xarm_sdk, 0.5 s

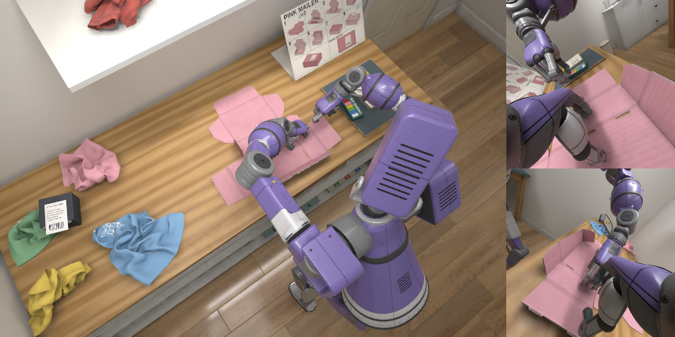R 504 -247 904, 1 9 -100, 6 99 9, 30, tips 16 16 107, 16 78 108, 6 44 74, -10 41 66. L 507 -125 845, 0 0 -100, -3 100 0, 69, tips 16 -5 124, 22 -89 125, 4 -89 126, -12 -90 122. Base. Camera 31 455 2212, 32 -24 -92, -57 -82 2
right.set_servo_cartesian([503.8, -246.7, 903.8, 174.7, 0.2, 176.8])
right.set_gripper_position(268)
right.move_thumb(15.8, 15.6, 107.0)
right.move_index(16.0, 78.2, 107.6)
right.move_middle(6.2, 43.5, 74.1)
right.move_ring(-10.1, 40.6, 65.9)
left.set_servo_cartesian([507.3, -124.8, 844.6, -180.0, -0.1, -178.3])
left.set_gripper_position(615)
left.move_thumb(15.6, -4.6, 124.0)
left.move_index(21.5, -89.2, 125.2)
left.move_middle(4.0, -89.1, 125.5)
left.move_ring(-12.1, -90.4, 121.8)
base.move(0.0, 0.0, 0.0)

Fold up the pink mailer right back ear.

right.set_servo_cartesian([567.1, -200.1, 891.8, 173.8, 14.6, 176.7])
right.set_gripper_position(266)
right.move_thumb(15.8, 15.2, 106.8)
right.move_index(15.9, 78.1, 108.1)
right.move_middle(6.2, 43.5, 74.9)
right.move_ring(-10.1, 40.5, 66.7)
left.set_servo_cartesian([517.1, -25.3, 854.4, -180.1, -0.2, -178.3])
left.set_gripper_position(616)
left.move_thumb(14.5, -3.9, 123.9)
left.move_index(21.5, -89.1, 125.3)
left.move_middle(4.2, -88.0, 125.7)
base.move(0.1, 0.0, 0.0)
